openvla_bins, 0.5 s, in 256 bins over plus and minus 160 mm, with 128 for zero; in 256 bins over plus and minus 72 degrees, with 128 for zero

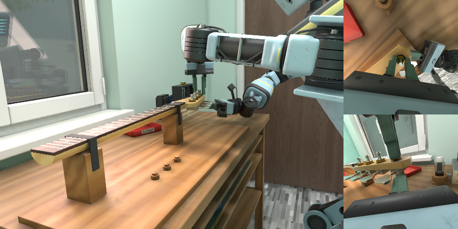R 124 -37 1145, -99 -2 -16, -16 -19 97, 0. L 116 -94 1134, 5 98 19, 99 -7 12, 23. Base. Camera 286, -5 -98 -19

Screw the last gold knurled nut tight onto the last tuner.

128 128 128 128 128 128 0 128 128 128 125 78 118 81 128 128 128
